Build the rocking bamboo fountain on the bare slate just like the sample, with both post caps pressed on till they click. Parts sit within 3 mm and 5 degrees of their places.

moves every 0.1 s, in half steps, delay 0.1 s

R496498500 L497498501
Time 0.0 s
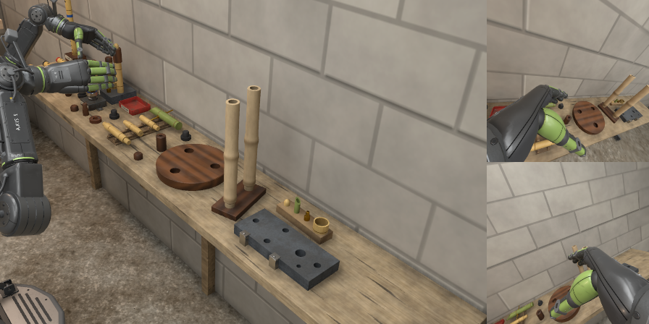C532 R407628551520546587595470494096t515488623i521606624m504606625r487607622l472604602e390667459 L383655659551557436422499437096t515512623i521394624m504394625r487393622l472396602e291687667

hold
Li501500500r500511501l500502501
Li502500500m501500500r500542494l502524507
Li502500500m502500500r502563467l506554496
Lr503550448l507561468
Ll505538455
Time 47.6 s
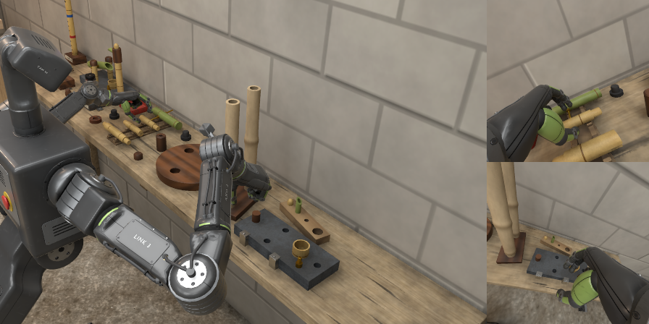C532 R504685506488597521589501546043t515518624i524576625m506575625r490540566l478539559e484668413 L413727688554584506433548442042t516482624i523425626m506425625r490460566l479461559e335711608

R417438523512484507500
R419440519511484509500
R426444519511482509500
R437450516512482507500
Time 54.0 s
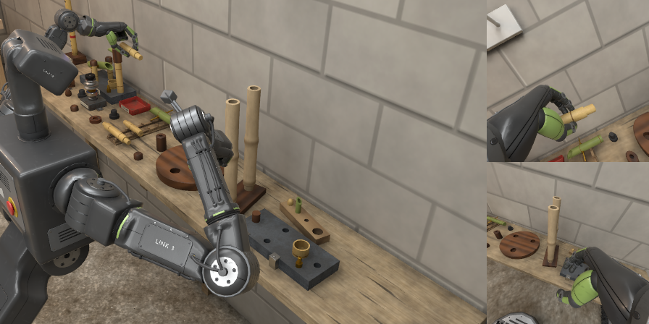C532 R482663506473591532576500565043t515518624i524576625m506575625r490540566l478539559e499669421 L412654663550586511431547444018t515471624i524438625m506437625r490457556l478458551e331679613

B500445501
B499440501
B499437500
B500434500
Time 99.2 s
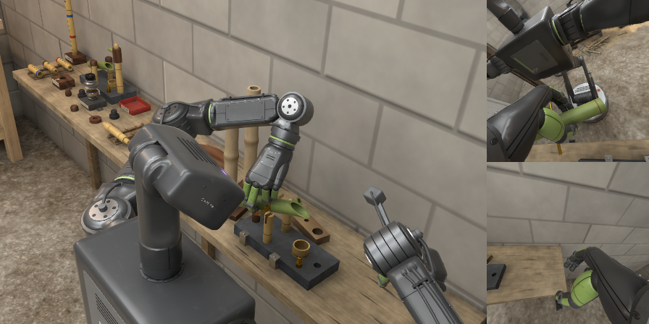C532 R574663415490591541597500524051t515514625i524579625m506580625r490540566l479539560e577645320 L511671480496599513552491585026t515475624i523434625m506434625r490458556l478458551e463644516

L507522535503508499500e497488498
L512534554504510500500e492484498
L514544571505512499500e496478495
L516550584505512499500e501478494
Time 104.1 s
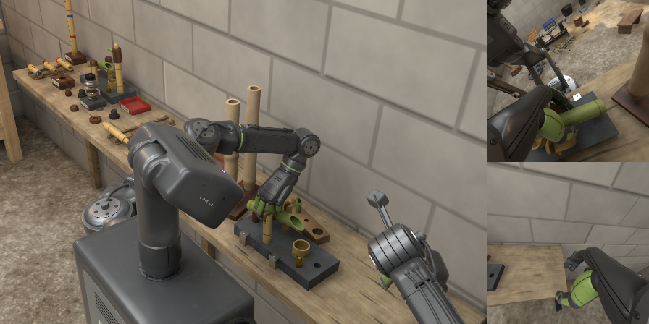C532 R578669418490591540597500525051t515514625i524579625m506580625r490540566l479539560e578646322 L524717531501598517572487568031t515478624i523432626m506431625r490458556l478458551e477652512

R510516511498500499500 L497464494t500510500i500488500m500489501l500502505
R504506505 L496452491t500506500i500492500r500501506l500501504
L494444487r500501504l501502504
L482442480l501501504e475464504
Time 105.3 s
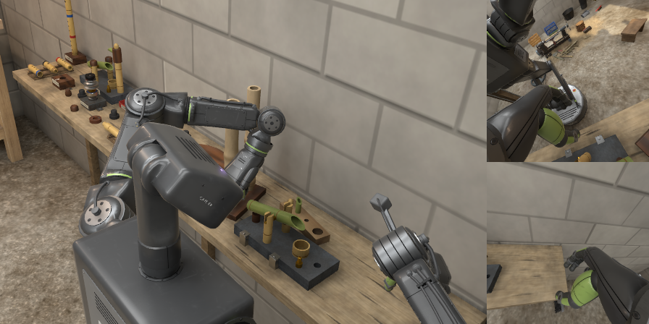C532 R579671420490592539597500525051t515514625i524579625m506580625r490540566l479539560e579647323 L497691512502598517573487567051t515486624i523421626m506421626r491460565l479461559e446636517

L438474459e443500499
L454480468e458498496
L468486479
L484492488
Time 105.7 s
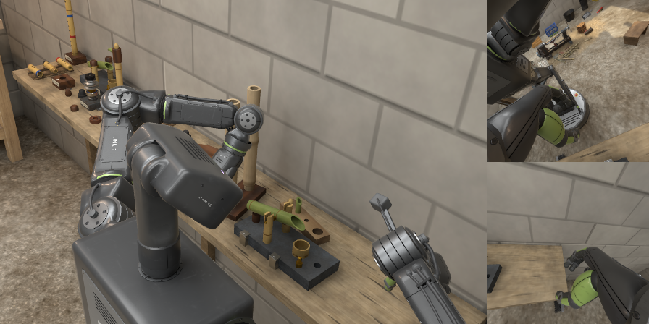C532 R579671420490592539597500525051t515514625i524579625m506580625r490540566l479539560e579647323 L485687504502598517573487567051t515486624i523421626m506421626r491460566l479461559e433636517

hold
hold
hold
L498498499
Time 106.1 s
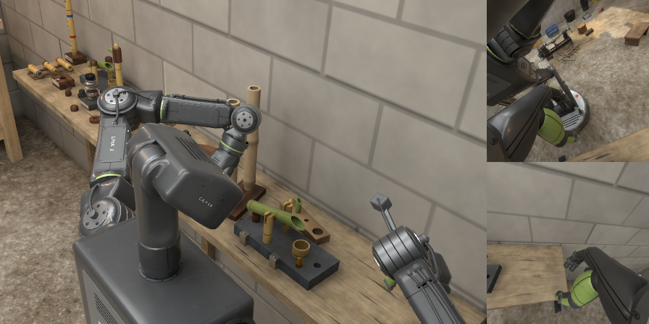C532 R580671420490592539597500525051t515514625i524579625m506580625r490540566l479539560e579647323 L484686503501599517573488568051t515486624i523421626m506421626r491460566l479461559e431636517

hold
R498498496
hold
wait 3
B500504500
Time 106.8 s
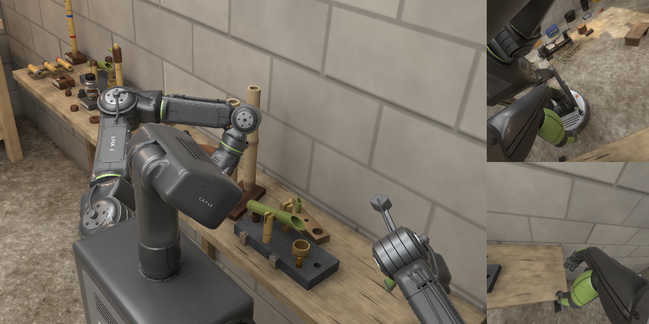C532 R579671420490592539597500525051t515514625i524579625m506580625r490540566l479539560e579647323 L484686503501599517573488568051t515486624i523421626m506421626r491460566l479461559e431636517

B500511500
B500517501
B500523501
B500528501
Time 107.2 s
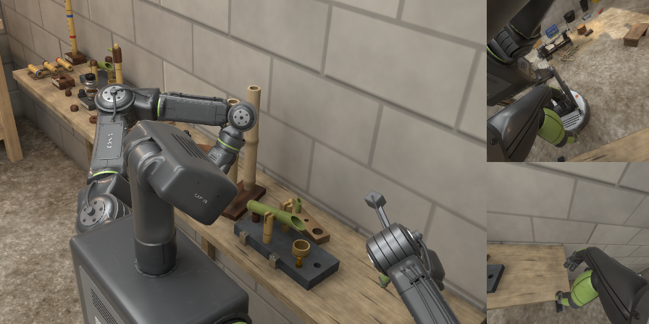C532 R575671425490592539597500525051t515514625i524579625m506580625r490540566l479539560e575647328 L480686508501599517572488568051t515486624i523421626m506421626r491460566l479461559e427636522

B500533501
B500538501
B500542501
B500547501
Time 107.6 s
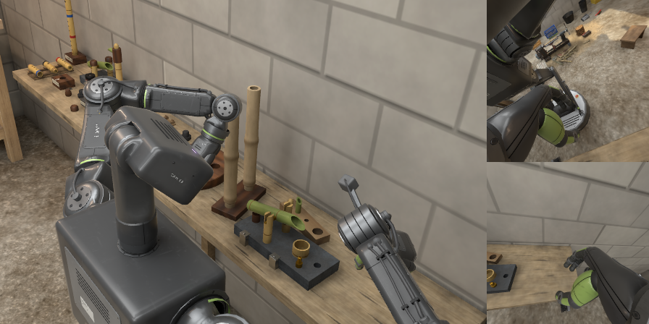C532 R567671435490592539597500526051t515514625i524579625m506580625r490540566l479539560e568647337 L471686518501599517572488568051t515486624i523421626m506421626r491460566l479461559e420636530

B500551502
B500555502
B500558502
B499561501
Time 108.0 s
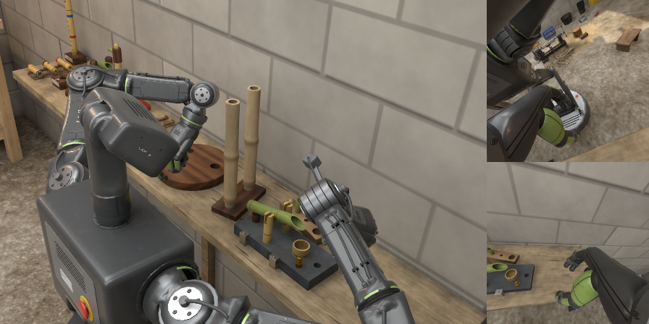C532 R553671454490592539597500526051t515514625i524579625m506580625r490540566l479539560e555647354 L456686536501599517572488568051t515486624i523421626m506421626r491460566l479461559e406636547

B499564502
B500567502
B500567502
B500569502
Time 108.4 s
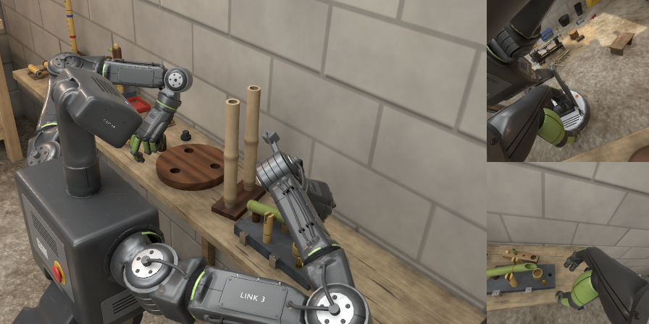C532 R535671476489592539596500527051t515514625i524579625m506580625r490540566l479539560e538648376 L438686558501599517572488569051t515486624i523421626m506421626r491460566l479461559e388636568

B499570502
B500571502
B500571502
B500571502
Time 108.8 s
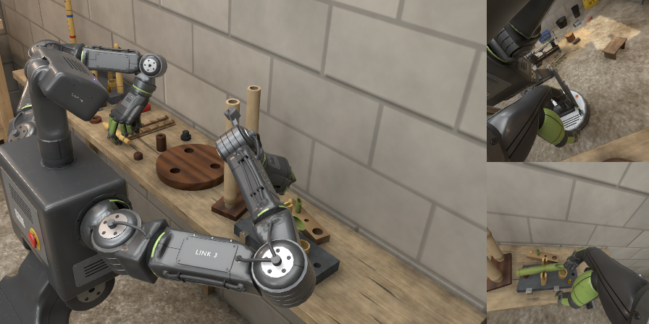C532 R515671500489592539596500527051t515514625i524579625m506580625r490540566l479539560e519647400 L418686581501599517571488569051t515486624i523421626m506421626r491460566l479461559e368636591

B499569502
L498498499 B500567502
B500565502
B500563502
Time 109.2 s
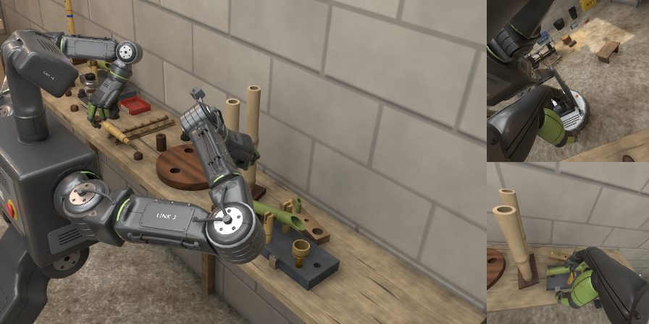C532 R495671523489592538596500528051t515514625i524579625m506580625r490540566l479539560e500647423 L398686604501599517571488570051t515486624i523421626m506421626r491460566l479461559e348636613

B500560502
B500557502
B499553502
B499550502
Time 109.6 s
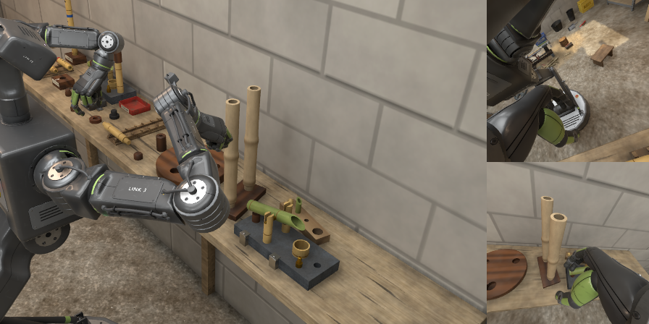C532 R477671546489592538596500528051t515514625i524579625m506580625r490540566l479539560e480647448 L379686626501599517570488570051t515486624i523421626m506421626r491460566l479461559e326636637

B500546501
B500540501
B500535501
B500531501
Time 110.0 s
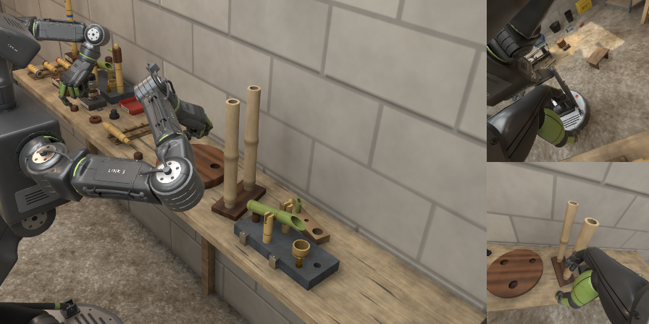C532 R466671558489592538596500529051t515514625i524579625m506580625r490540566l479539560e470647459 L367686638501599517570488570051t515486624i523421626m506421626r491460566l479461559e316636648

R501500494500500500500 B500526500
B500520500
R499498497 B500514501
B500509501
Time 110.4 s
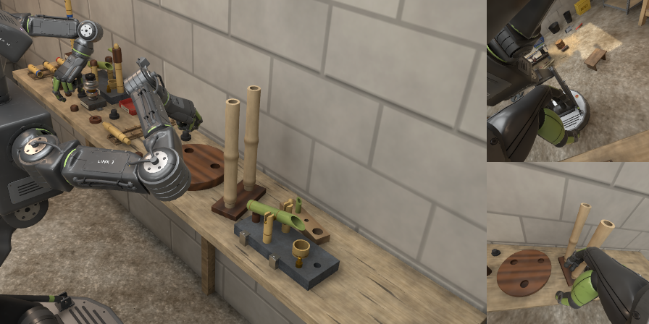C532 R459671566489592538596500529051t515514625i524579625m506580625r490540566l479539560e463648468 L361686646501599517570488570051t515486624i523421626m506421626r491460566l479461559e309636656

hold
hold
R498500499
R490510513498498499500
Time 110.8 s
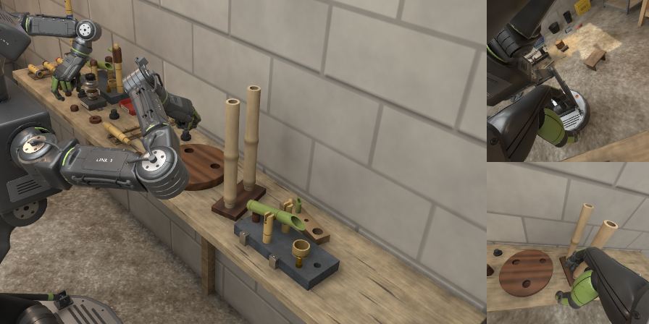C532 R459671567489592538596500529051t515514625i524579625m506580625r490540566l479539560e462648470 L360686647500599517570488570051t515486624i523421626m506421626r491460566l479461559e307636658

R478522529495498497500
R466536550493496496500
R458546563492496498500
R451554571494496499500
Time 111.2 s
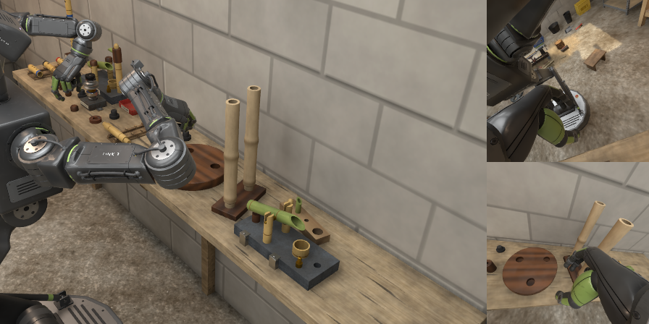C532 R452679577489594533595500532051t515514625i524579625m506580625r490540566l479539560e466646484 L360686647500599517570488570051t515486624i523421626m506421626r491460566l479461559e307636658

R449556574495496497500e514496610
R448556576495496497500e506500615
R449554574495496497500e497506615
R448556576494498499500e489512617
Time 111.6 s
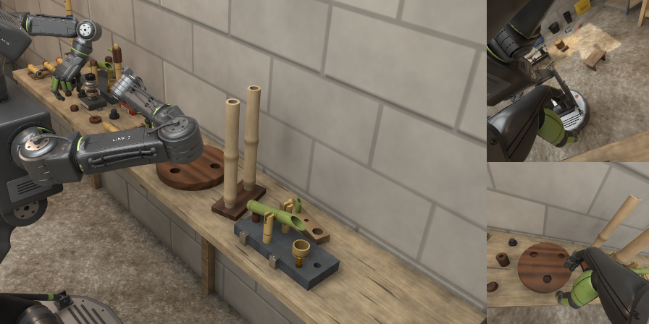C532 R443690591490595529594500534051t515514625i524579625m506580625r490540566l479539560e468646502 L360686647500599517570488570051t515486624i523421626m506421626r491460566l479461559e307636658

R449554574495498497500
R448556576495496497500
R448556576495496497500
R449558574494496499500e462526596
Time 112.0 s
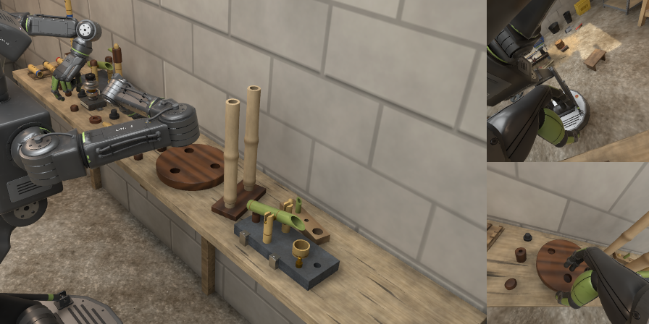C532 R432702608491597524593500536051t515514625i524579625m506580625r490540566l479539560e464650526 L360686647500599517570488570051t515486624i523421626m506421626r491460566l479461559e307636658

R449558574495496497500e456528590
R450558573495496497500e449532586
R454560570495496497500e448536576
R461560558495496497500e452538562
